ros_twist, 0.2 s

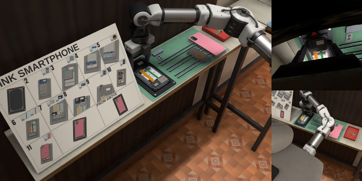R 768 281 28, 0 0 -100, 9 -100 0, 74. Base. Camera 95 782 783, 55 -40 -74, -58 -81 1

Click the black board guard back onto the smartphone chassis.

twist: {linear: {x: 0.000, y: 0.000, z: 0.000}, angular: {x: 0.00, y: 0.00, z: 0.00}}
gripper: {position: 0.082}
cmd_vel: {linear: {x: 0.000, y: 0.000}, angular: {z: 0.00}}
